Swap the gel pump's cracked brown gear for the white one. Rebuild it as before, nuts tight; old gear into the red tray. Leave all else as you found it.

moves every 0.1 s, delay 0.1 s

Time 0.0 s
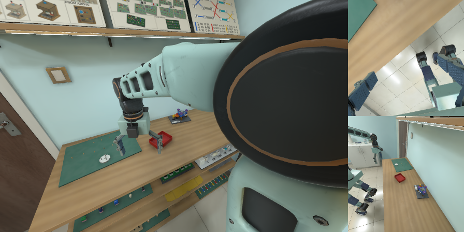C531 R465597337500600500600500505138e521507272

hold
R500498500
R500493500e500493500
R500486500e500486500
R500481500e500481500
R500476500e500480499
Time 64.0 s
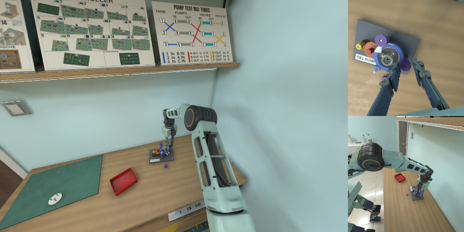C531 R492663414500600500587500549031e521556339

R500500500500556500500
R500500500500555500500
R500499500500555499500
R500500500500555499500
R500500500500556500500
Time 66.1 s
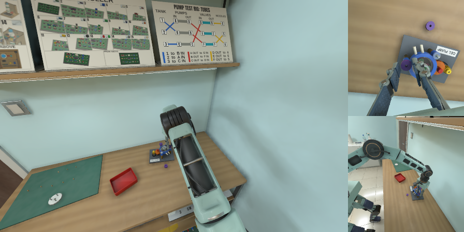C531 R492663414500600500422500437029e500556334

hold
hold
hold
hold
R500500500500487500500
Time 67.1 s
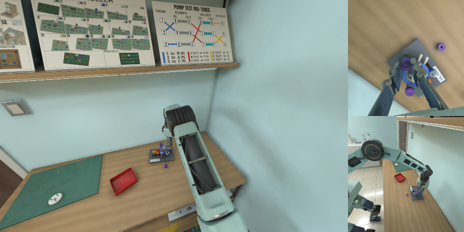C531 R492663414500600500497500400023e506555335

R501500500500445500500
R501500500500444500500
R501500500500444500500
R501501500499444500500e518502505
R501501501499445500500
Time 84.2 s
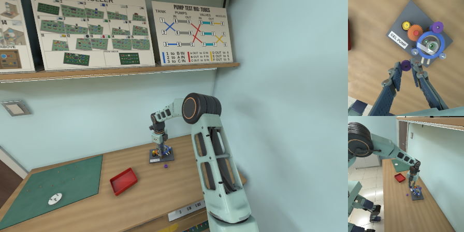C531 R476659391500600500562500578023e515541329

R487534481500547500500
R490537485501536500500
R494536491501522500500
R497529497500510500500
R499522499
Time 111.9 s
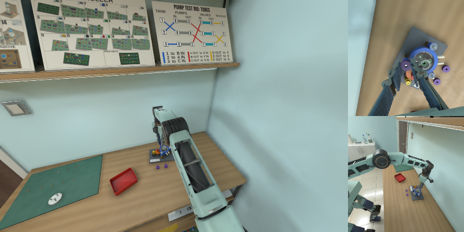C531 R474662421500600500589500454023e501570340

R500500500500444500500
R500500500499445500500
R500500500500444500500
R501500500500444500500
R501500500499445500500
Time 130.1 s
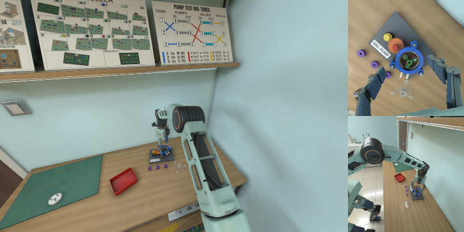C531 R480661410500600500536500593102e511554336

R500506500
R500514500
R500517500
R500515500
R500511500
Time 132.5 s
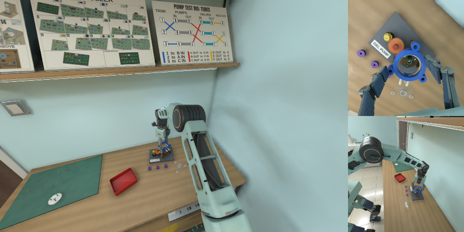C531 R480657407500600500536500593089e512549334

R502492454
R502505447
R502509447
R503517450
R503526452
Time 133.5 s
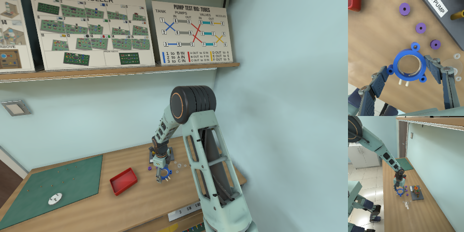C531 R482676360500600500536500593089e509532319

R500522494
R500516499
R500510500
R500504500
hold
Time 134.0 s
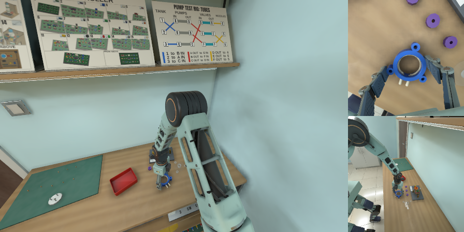C531 R482683358500600500536500593089e506537323

hold
hold
R500501500500500500512
hold
R500500501
hold
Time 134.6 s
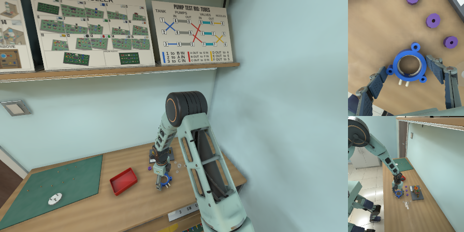C531 R482683358500600500536500593101e507537323

R500497500
R500488500
R500477501
R500466510500499500500
R500462521
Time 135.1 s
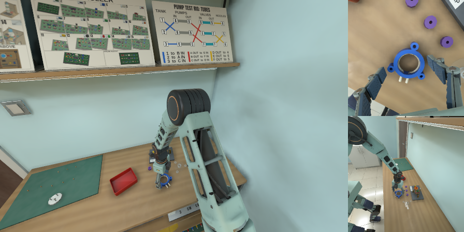C531 R482676359500600500535500594101e510532319

R499464534500498500500
R499471543500497500460
R498475548500496500460
R498478548500496500460
R499483551500497500460
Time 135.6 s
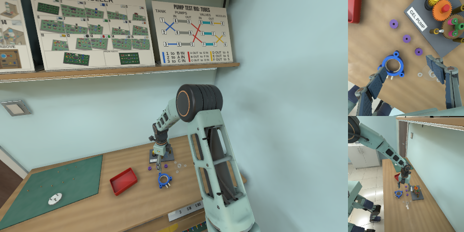C531 R482659380500600500530500595087e515533322

R499489552500497500460
R498492552500496500460
R497494550501496500472
R498504539
R499514527502498501500
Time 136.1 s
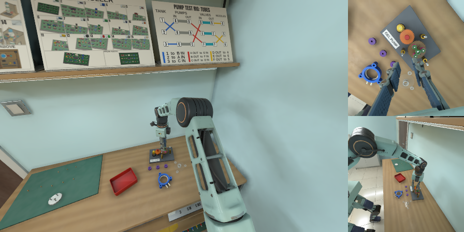C531 R481654407500600499524501597024e513550335

R499516514
R500512505501500500500
R500507501
R500504500
hold
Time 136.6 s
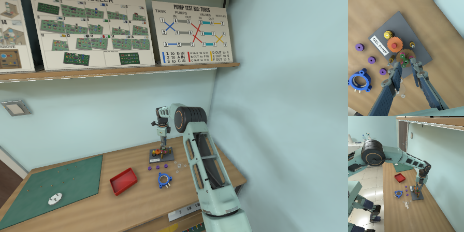C531 R481660412500600500523500597024e513556338

hold
hold
R499506500
R499512500
R500513500500499500500
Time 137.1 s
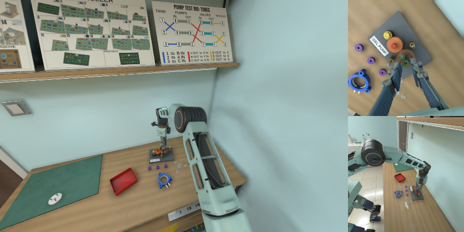C531 R481662412500600500523500597024e512557338

R500508501
R500503501
hold
R500500499500500500476
hold
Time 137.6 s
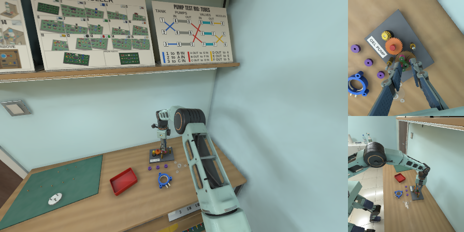C531 R481665412500600500522500597024e512558339

R500500500
hold
hold
hold
hold
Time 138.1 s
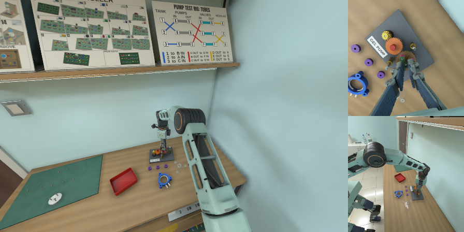C531 R481665412500600500522500597012e512558339

hold
R500490500
R498480499
R488476495
R475481489
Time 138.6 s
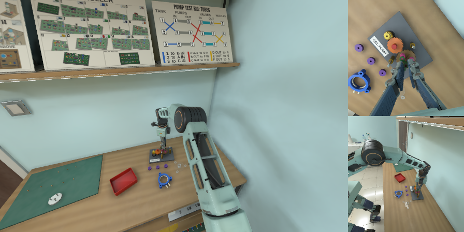C531 R479658411500600500522500597012e512554337

R463493484
R458507481
R457518481
R458523482
R461527483
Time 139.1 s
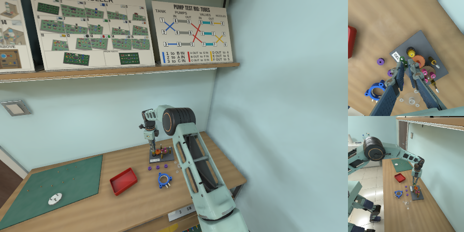C531 R457662402500600500522500597012e500556334

R463530484
R469530487
R477528490
R488525494
R496521498
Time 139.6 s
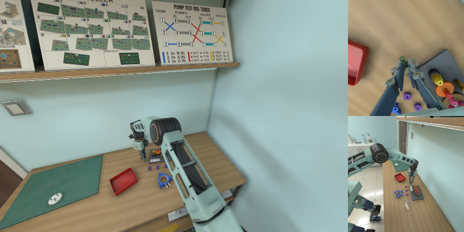C531 R443678395500600500522500597012e490567334

R500514500
R500509501
R501504500
R501503500
hold
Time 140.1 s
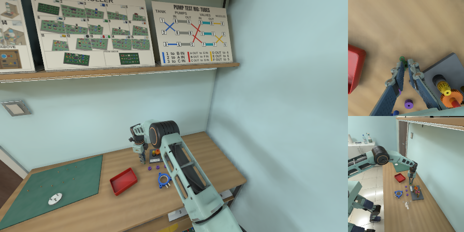C531 R442682396500600500522500597012e490569335

hold
R501502500
R501501500500500500512
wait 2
R500499500
R500498500
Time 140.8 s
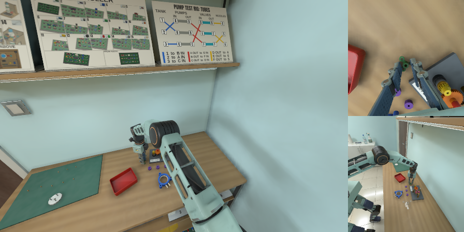C531 R443682396500600500522500597024e490569335

R500490500
R501480500
R506470503500498500500
R514465506500496500500
R524465511500493500500
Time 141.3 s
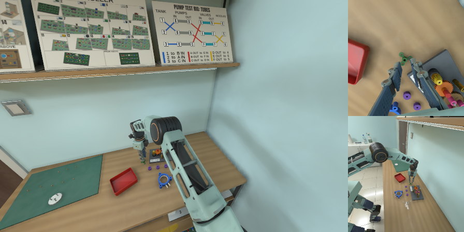C531 R446670397500600500520500598024e493561333

R531470514499491500540
R537474516499490500540
R539477517500489500540
R541483517500488500536
R542490519500488499500
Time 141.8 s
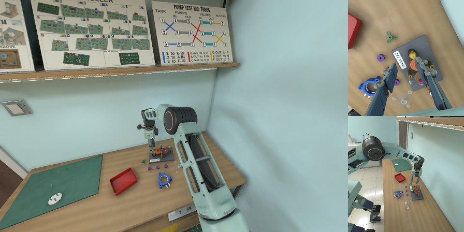C531 R465656405499600500500500600061e507553335

R540497518500488499500
R536502516500489500500
R524513510500493500500
R512521505
R502519502
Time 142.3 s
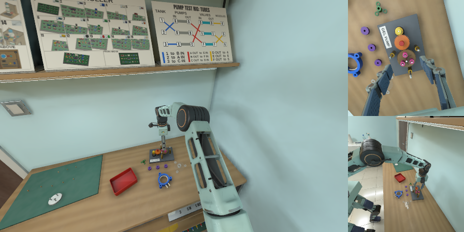C531 R481660412500600500484500599070e515556338

R500512501500500500500
R500506500
R500503500
hold
hold
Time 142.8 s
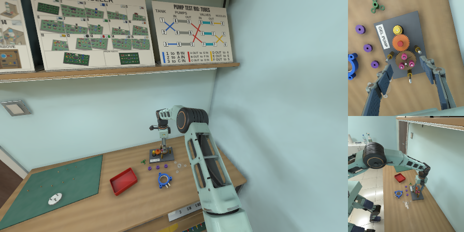C531 R481664412500600500484500599070e515558339

hold
R500507500
R500514500
R500517500
R500515500
R500511500
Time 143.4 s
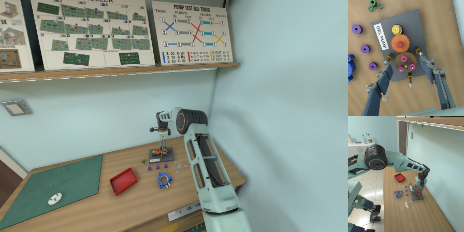C531 R481669412500600500484500599070e514561341

R500507500
R500503500
hold
R500500500500500500460
R500500500500500500460
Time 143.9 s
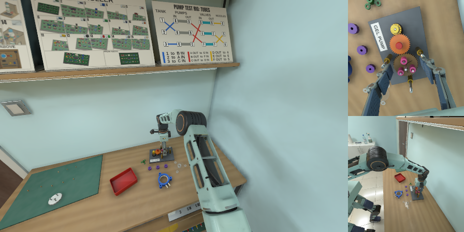C531 R481672412500600500484500599070e514562341

R500500500500500500460
R500500500500500500460
R500500500500500500490
R500500500500500500490
R500500500500500500490
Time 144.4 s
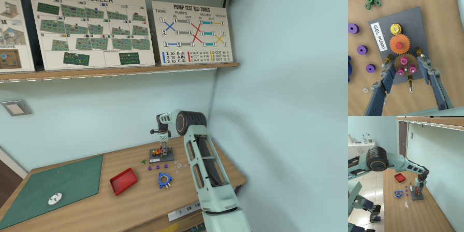C531 R481672412500600500484500599056e514562341

hold
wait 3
R500490500
R500477500
R502463500
R507457502
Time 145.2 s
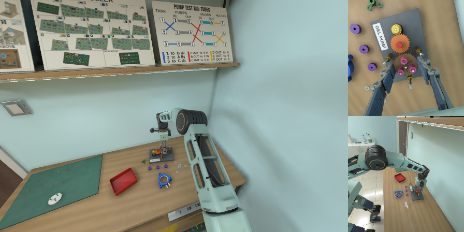C531 R481665412500600500484500599056e515557339

R524469507
R541489511
R550504514
R548513513
R540528511
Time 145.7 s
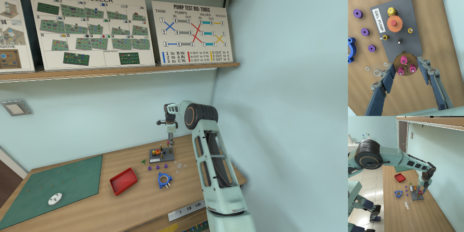C531 R499656417499600500484500599056e526555339

R529541508
R520545505
R515541504
R508532502
R502525501
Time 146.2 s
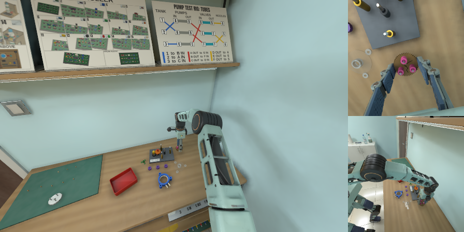C531 R512677420500600499484501599056e530568345

R500516500
R500510500
R500504500
hold
hold
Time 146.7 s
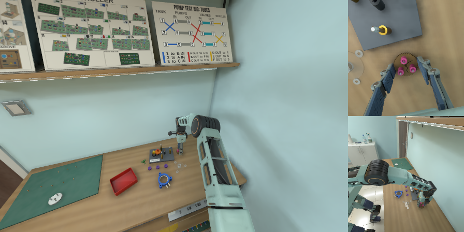C531 R512683421500600500484500599056e530570346

R500502499
R500501499500500500514
hold
hold
hold
R500497501
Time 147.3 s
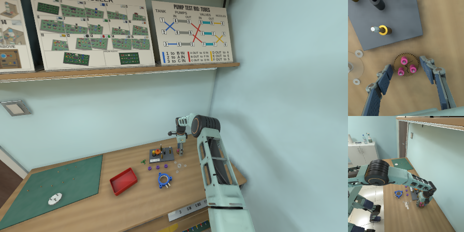C531 R512683420500600500484500599070e530570346

R500488500
R500476500
R500464500
R500455500
R500451500
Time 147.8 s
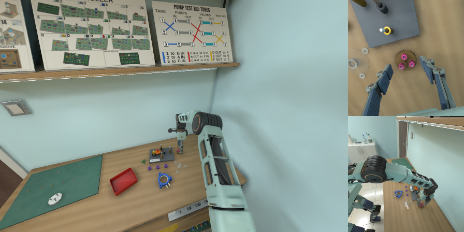C531 R512671420500600500484500599070e531561342

R500452500
R500457500
R500465500
R500476500
R500485500
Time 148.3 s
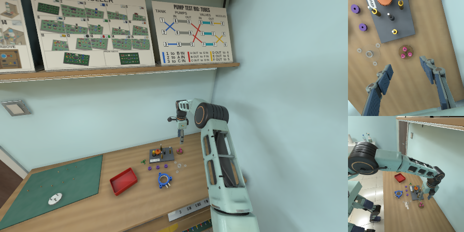C531 R513648420500600500484500599070e531552338

R500493500
hold
hold
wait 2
B500501500
B499504500
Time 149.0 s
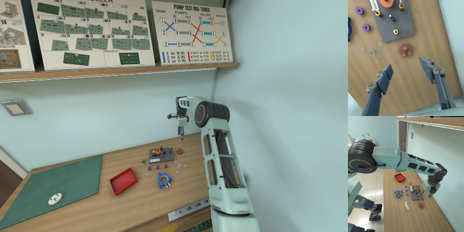C531 R512645420500600500484500599070e531552338

B497507500
R499500500 B496511500
B495515500
B494519500
B492523500
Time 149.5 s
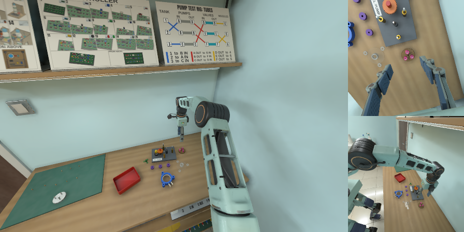C531 R512646420500600500484500599070e531552338

B491526500
B491528500
B490531500
B489533500
B489534500
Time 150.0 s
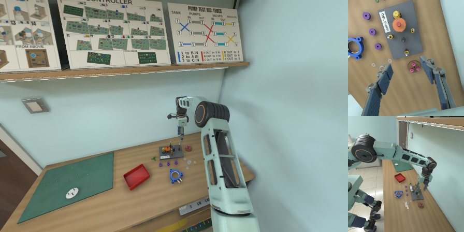C531 R512646420500600500484500599070e531552338

B488536500
B488537500
B487538500
B487539500
B487539500
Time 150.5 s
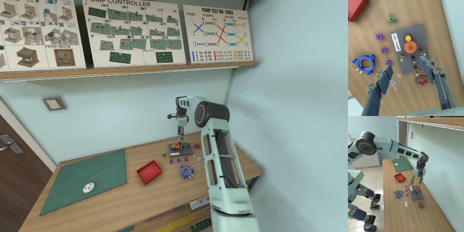C531 R512646420500600500484500599070e531552338

B488538500
B488536500
B488536500
B488534500
B489532500
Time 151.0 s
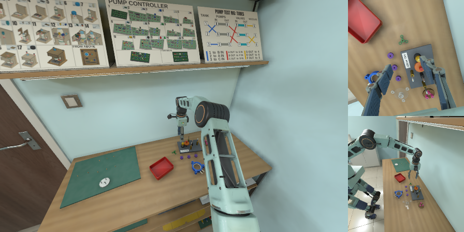C531 R512646420500600500484500599070e531552338

B490530500
B491527500
B492524500
B493521500
B495518500
